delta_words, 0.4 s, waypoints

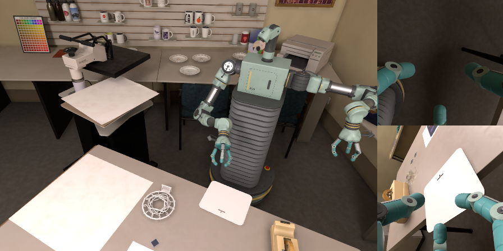R 194 943 890, -14 39 -91, 6 92 38, 44, tips 0 -30 147, 25 15 147, -26 15 146. L 822 856 877, 7 96 -25, 27 -26 -93, 70, tips 0 43 147, 38 -22 147, -37 -22 147. Base. Camera 1054, 1 61 79, 100 -2 0

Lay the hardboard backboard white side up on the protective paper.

R right 63 down 93 near 39 tipaway 0 open 2t500499500i501500500m499501500 L away 1 close 1t500500500i500500500m500499500 B500500500
